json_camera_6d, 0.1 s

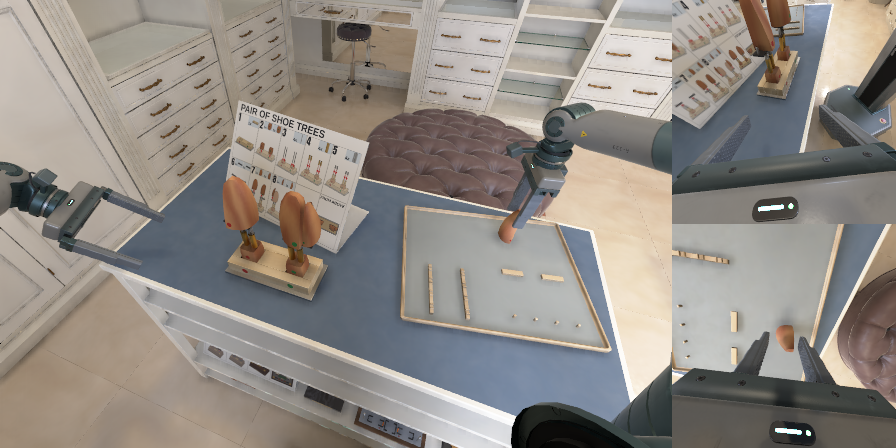R 468 -23 827, 0 69 72, 18 -71 68, 54. L -426 33 720, 79 42 46, 2 72 -69, 128. Base. Head -19 46. Camera 677, 0 -69 -72
{"right": {"position": [0.468, -0.023, 0.827], "rotation": [-0.984, -0.129, 0.120, 0.177, -0.709, 0.683], "gripper": 0.054}, "left": {"position": [-0.426, 0.033, 0.720], "rotation": [0.619, -0.556, -0.555, 0.024, 0.719, -0.694], "gripper": 0.128}, "base": [0.000, 0.000, 0.000], "head": [-0.333, 0.801]}

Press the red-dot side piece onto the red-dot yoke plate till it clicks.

{"right": {"position": [0.468, 0.004, 0.855], "rotation": [-0.983, -0.134, 0.122, 0.182, -0.709, 0.682], "gripper": 0.054}, "left": {"position": [-0.426, 0.034, 0.720], "rotation": [0.617, -0.557, -0.556, 0.024, 0.720, -0.694], "gripper": 0.128}, "base": [0.000, 0.000, 0.000], "head": [-0.332, 0.801]}
